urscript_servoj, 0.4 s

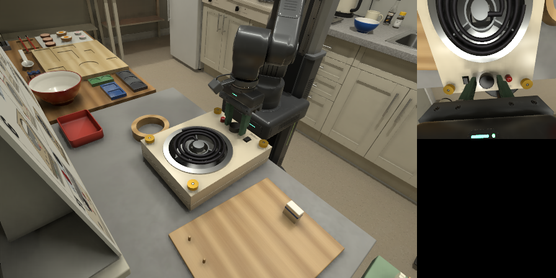R joints -35 22 104 0 54 35, 406 161 936, 0 0 -100, -1 -100 0, 46. Torso joints 415. Base. Camera 841 507 1345, -53 -55 -65, -76 65 8
servoj([-0.6072, 0.3833, 1.8199, -0.0021, 0.9365, 0.6182])
rq_move(148)
set_torso([0.415])
set_base([0.000, 0.000, 0.0000])

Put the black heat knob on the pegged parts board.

servoj([-0.6064, 0.3834, 1.8183, -0.0027, 0.9391, 0.6260])
rq_move(254)
set_base([0.000, 0.000, -0.0005])
